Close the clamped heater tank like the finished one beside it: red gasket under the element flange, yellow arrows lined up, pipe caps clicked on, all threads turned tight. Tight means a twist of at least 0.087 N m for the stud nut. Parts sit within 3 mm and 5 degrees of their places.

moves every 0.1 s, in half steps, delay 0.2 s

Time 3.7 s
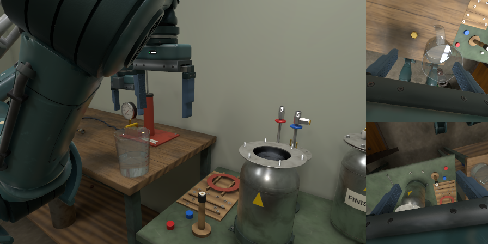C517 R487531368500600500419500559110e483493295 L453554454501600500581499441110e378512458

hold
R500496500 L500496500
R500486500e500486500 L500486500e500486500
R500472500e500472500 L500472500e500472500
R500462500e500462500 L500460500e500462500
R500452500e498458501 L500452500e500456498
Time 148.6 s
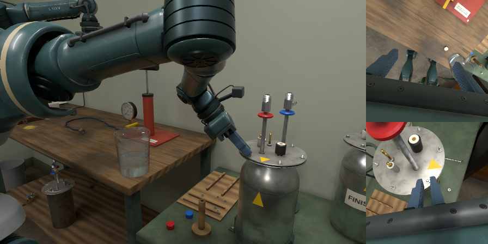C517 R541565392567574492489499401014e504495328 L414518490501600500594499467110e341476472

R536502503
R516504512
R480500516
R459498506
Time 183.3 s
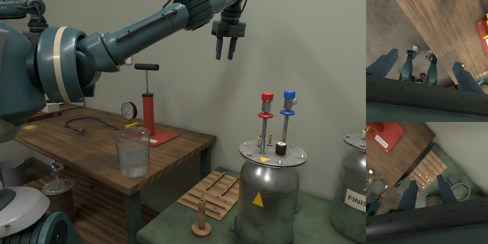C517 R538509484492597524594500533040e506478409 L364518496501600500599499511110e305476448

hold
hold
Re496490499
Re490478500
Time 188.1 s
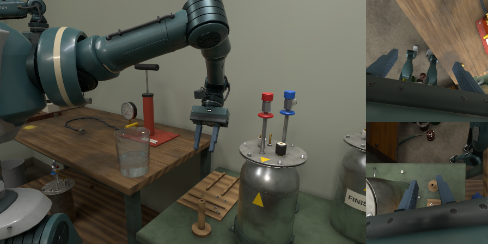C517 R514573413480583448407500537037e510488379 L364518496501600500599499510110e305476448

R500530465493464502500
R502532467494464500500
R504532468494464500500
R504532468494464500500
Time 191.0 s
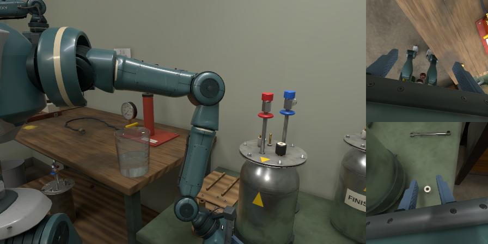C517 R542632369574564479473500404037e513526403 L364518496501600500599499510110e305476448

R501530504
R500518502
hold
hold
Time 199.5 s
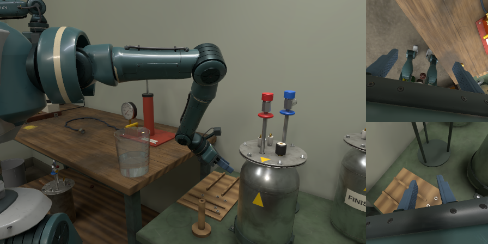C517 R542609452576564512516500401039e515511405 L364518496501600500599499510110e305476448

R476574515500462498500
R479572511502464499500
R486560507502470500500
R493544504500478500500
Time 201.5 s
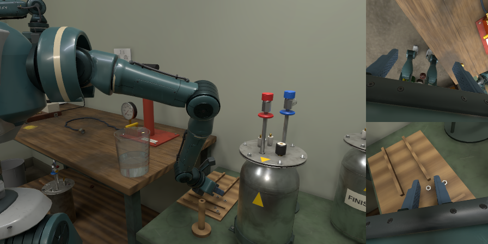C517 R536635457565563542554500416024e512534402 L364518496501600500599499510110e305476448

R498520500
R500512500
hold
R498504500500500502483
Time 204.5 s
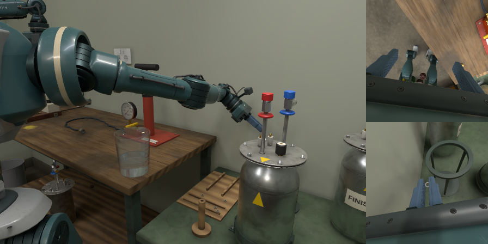C517 R580574473570563467458500409009e507531424 L364518496501600500599499510110e305476448

R517400465500510498500
R512406453500510500500
R506414442500510500500
R499426428500512500500
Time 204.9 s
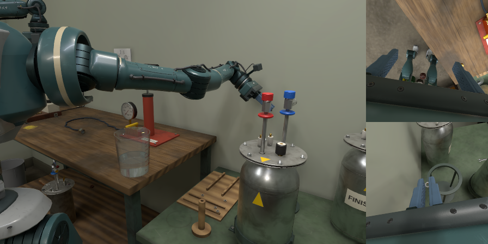C517 R585552467567563461449500414009e508524426 L364518496501600500599499510110e305476448

R493444412500516500500
R490476401500522500500
R487504394500526500500
R485528395500530500500e507438432
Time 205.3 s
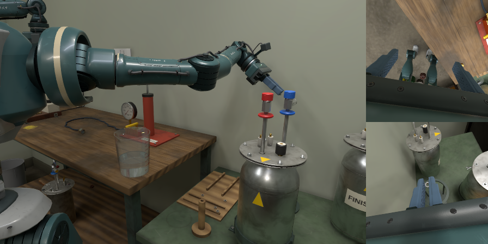C517 R585536452563563455442500419009e513515413 L364518496501600500599499510110e305476448

R484546399500534502500
R486560406501534502500
R487566412500534500500
R487568420500532500500
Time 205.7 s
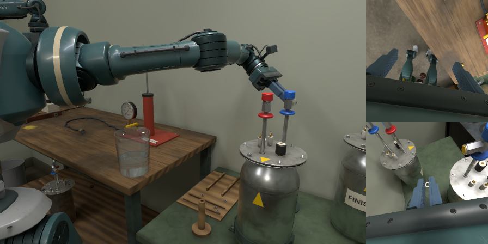C517 R582541429552562442425500433009e515502397 L364518496501600500599499510110e305476448

R488566433500528500500
R493554455502522500500
R496540474502514500500
R497522489500508500500
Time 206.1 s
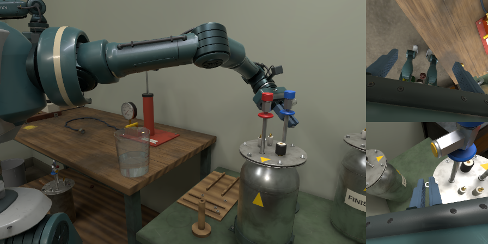C517 R579555412537562431412500453009e514500393 L364518496501600500599499510110e305476448

hold
R500500500
hold
R500500500
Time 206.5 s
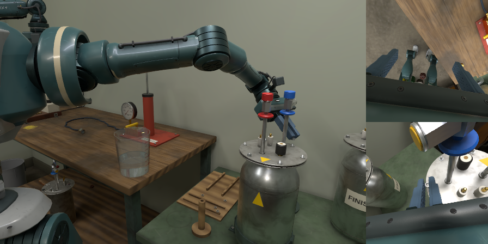C517 R578561409531563429408500460009e515501394 L364518496501600500599499510110e305476448

R499506496
R498512491
R498516493
R499518496
hold
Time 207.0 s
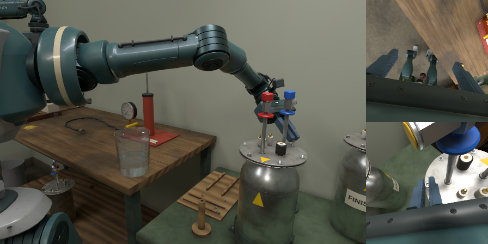C517 R578563407532563429409500460009e515501394 L364518496501600500599499510110e305476448

hold
R502506500
hold
R502506500500498502510
R502506500500498502505
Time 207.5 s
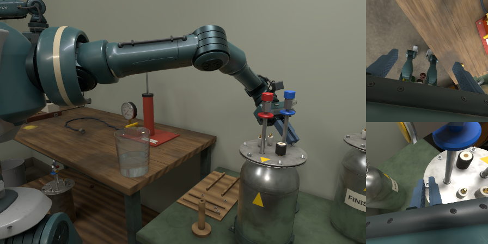C517 R578564407532563429408501460009e515501394 L364518496501600500599499510110e305476448

hold
hold
R499498498
R500496485
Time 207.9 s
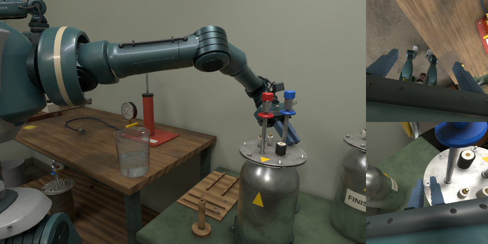C517 R578565407532563429409500459014e515501394 L364518496501600500599499510110e305476448

R502494476501500502500
R510496486
R514498501
R502500525
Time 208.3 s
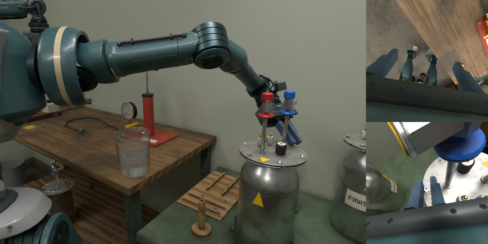C517 R578564404531563429409499459014e514500393 L364518496501600500599499510110e305476448

R486502540
R478506532
R483510512
R498502477
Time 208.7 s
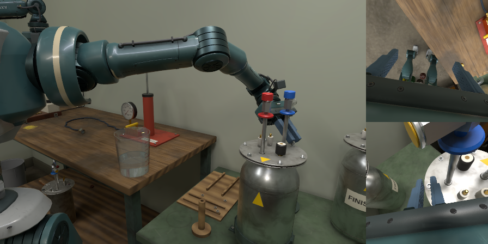C517 R578564409531563429409499459014e515502395 L364518495501600500599499510110e305475448

R512500460
R520500470
R516502494
R502500523
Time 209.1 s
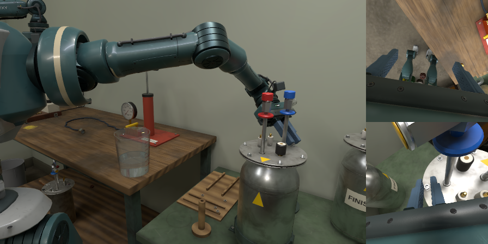C517 R578564405532564430409500459014e514500393 L364518496501600500599499510110e305476448

R486500540
R479506534
R484506508
R498502475
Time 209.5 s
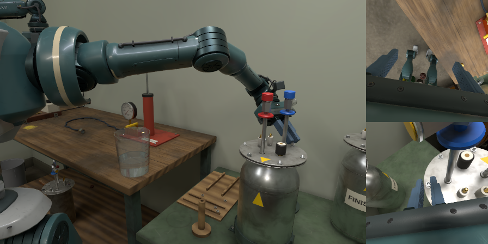C517 R577564409531563429409499459014e515502395 L364518495501600500599499510110e305476448

R513500458
R520500470
R518500494
R502500525
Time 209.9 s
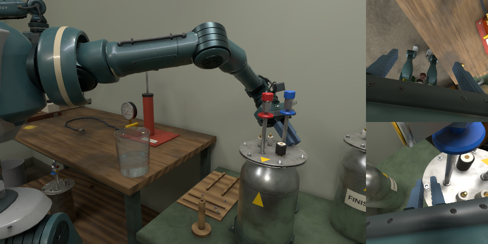C517 R578565405532564430409500459014e514500393 L364518496501600500599499510110e305476448

R485500542
R479504534
R484504508
R498500475
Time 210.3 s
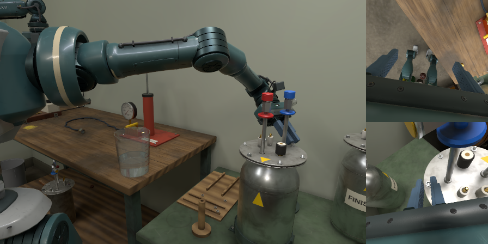C517 R577565409531563429409499459014e515502395 L364518496501600500599499510110e305476448

R515500458
R520500470
R516500494
R502500523
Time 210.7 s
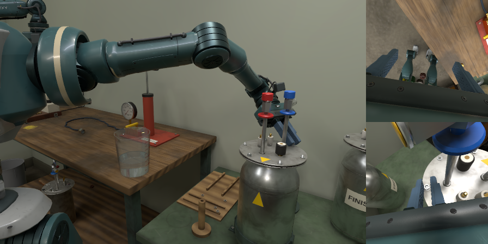C517 R578565405532564430409500459014e514500393 L364518496501600500599499510110e305476448

R485500542
R479506536
R484504508
R499500473e499490479
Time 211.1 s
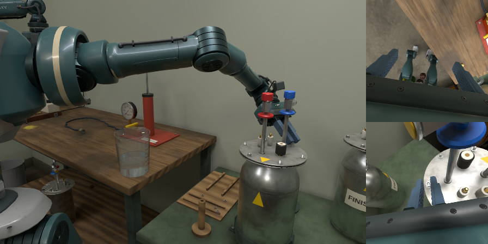C517 R577565409531563429409499459014e515502395 L364518495501600500599499510110e305476448

R513498458
R519500472
R516500496
R502500525
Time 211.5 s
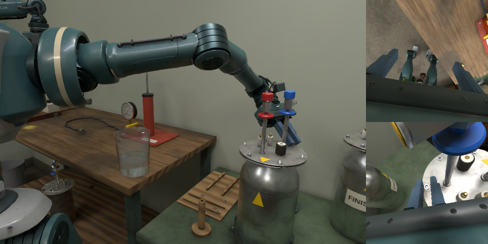C517 R578565405532564430409500459014e514500393 L364518496501600500599499510110e305476448

R486500540
R479504534
R484504508
R499500473
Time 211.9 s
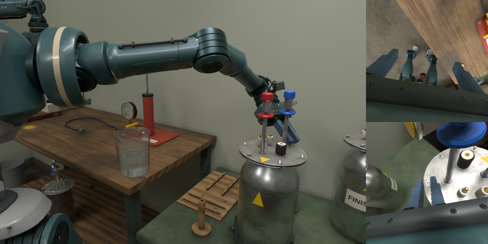C517 R577565409531564429409499459014e515503395 L364518495501600500599499510110e305476448

R513498458
R520500470
R519502490
R512500503
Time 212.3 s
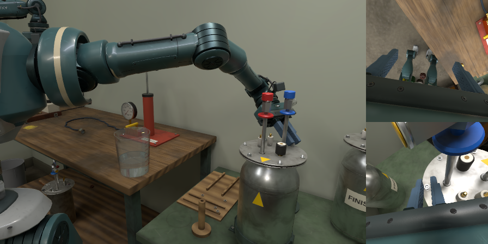C517 R578565405532564430409500459014e514500393 L364518496501600500599499510110e305476448

hold
hold
hold
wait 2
R500502502
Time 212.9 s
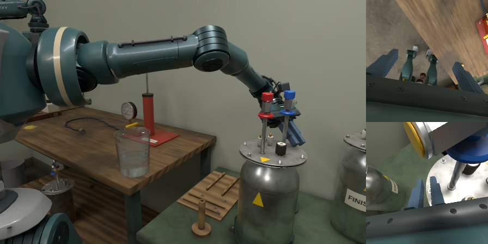C517 R580565404531563429409499459014e515501394 L364518496501600500599499510110e305476448

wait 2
R490502522
R480502540
R474506537502498500500
R483508512
R499500473
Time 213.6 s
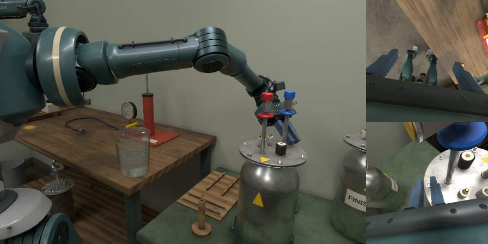C517 R577565409531563429409499459014e515502395 L364518495501600500599499510110e305476448

R513498456
R520498470
R516502494
R502500523
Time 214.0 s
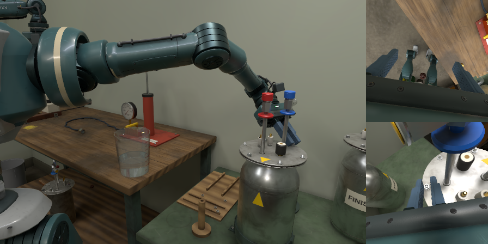C517 R578565405532563430409500458014e514500393 L364518496501600500599499510110e305476448

R486500540
R482504533
R484502508
R498498475
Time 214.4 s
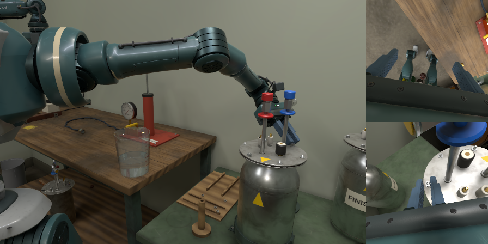C517 R577565409531563429409499459014e515502395 L364518495501600500599499510110e305476448

R512500460
R522500468
R518502492
R502500523
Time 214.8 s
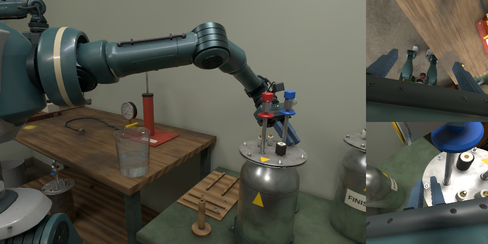C517 R578565405532563430409500458014e514500393 L364518496501600500599499510110e305476448

R484500539
R477504533
R483504510
R498500477
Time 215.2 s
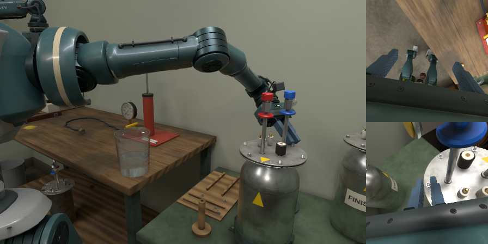C517 R577565409531563429409499459014e515502395 L364518495501600500599499510110e305476448

R512498460
R519500472
R516502494
R502500523
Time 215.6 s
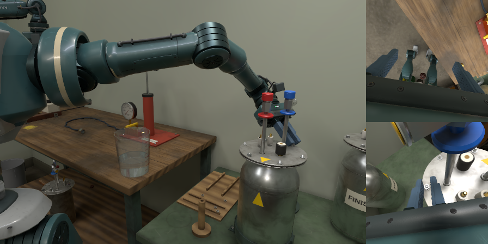C517 R578565405532563430409500458014e514500393 L364518496501600500599499510110e305476448

R486500538
R480504532
R484504508
R498500475
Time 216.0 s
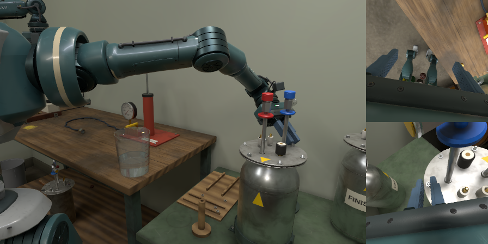C517 R577565409531563429409499459014e515502395 L364518495501600500599499510110e305476448

R512500460
R520500470
R516502494
R502500523
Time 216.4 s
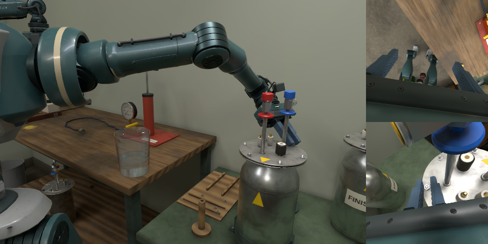C517 R578565405532563430409500458014e514500393 L364518496501600500599499510110e305476448

R486500540
R479504534
R483504510
R498500475
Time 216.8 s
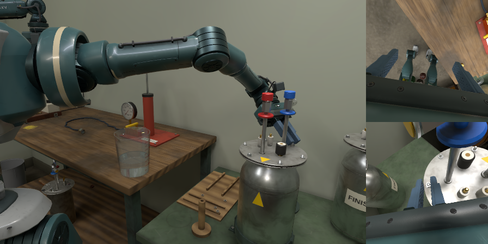C517 R577565409531563429409499459014e515502395 L364518495501600500599499510110e305476448

R512498460
R519498472
R516502496
R502500523
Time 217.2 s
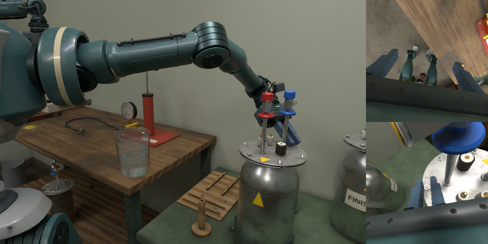C517 R578565405532563430409500458014e514499393 L364518496501600500599499510110e305476448

R486500538
R480504532
R481506510
R498500477
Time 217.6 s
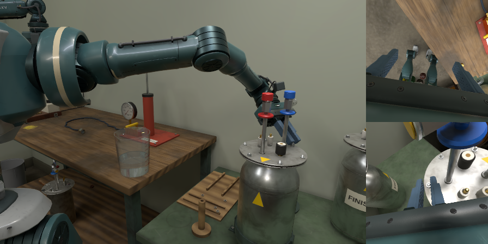C517 R577565409532563429409499459014e515502395 L364518495501600500599499510110e305476448

R510498459
R511498466
R502502482
hold
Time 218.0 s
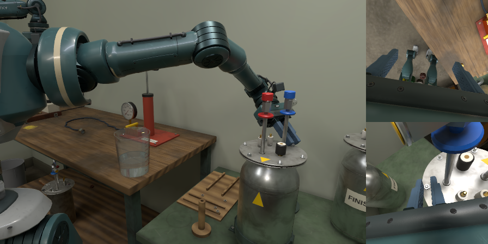C517 R578565405532563430409500458015e514499393 L364518496501600500599499510110e305476448

hold
R509500504
R516500510
R504500526
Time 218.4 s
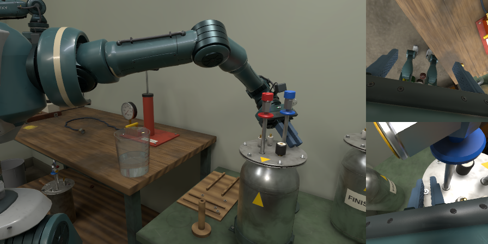C517 R578565404532563429409500459014e514499393 L364518496501600500599499510110e305476448

R486502540
R478504532
R480508514
R498502477e500490482
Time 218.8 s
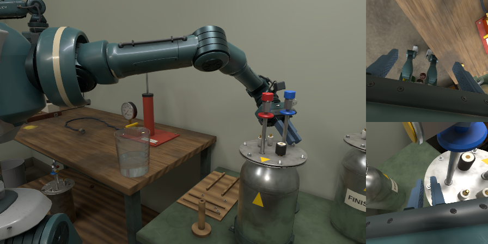C517 R578564408531563429409499459014e515502395 L364518495501600500599499510110e305476448

R512500460
R522498470
R518502494
R502500523
